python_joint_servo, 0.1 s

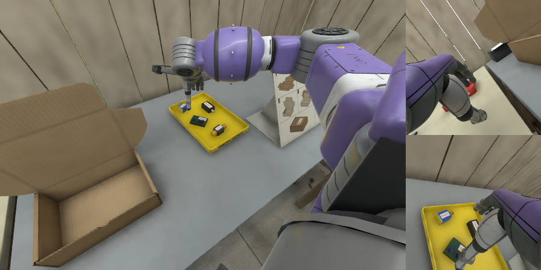R joints 108 67 -86 105 45 -88 95, 540 -400 903, 2 -3 -100, 57 -82 4, 96, tips 15 -12 123, 21 105 124, 4 107 126, -12 107 122. L joints -7 45 21 122 73 -20 -27, 438 319 841, 54 -18 -82, -78 25 -57, 60, tips 15 -9 124, 22 -84 126, 4 -84 125, -13 -85 122. Torso joints 388. Base. Head -46 48. Camera 154 -57 1265, 46 -48 -75, -72 -69 0
right.servo_j([1.883, 1.174, -1.496, 1.829, 0.781, -1.530, 1.662])
right.gripper.move(0.096)
right.move_thumb(0.015, -0.012, 0.123)
right.move_index(0.021, 0.105, 0.124)
right.move_middle(0.004, 0.107, 0.126)
right.move_ring(-0.012, 0.107, 0.122)
left.servo_j([-0.125, 0.782, 0.361, 2.130, 1.273, -0.346, -0.464])
left.gripper.move(0.060)
left.move_thumb(0.015, -0.009, 0.124)
left.move_index(0.022, -0.084, 0.126)
left.move_middle(0.004, -0.084, 0.125)
left.move_ring(-0.013, -0.085, 0.122)
torso.move(0.388)
base.move(0.000, 0.000, 0.000)
head.move(-0.805, 0.843)

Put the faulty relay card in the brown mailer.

right.servo_j([1.871, 1.161, -1.480, 1.819, 0.813, -1.600, 1.750])
right.move_index(0.021, 0.106, 0.124)
left.gripper.move(0.061)
left.move_index(0.022, -0.085, 0.126)
left.move_ring(-0.013, -0.086, 0.122)
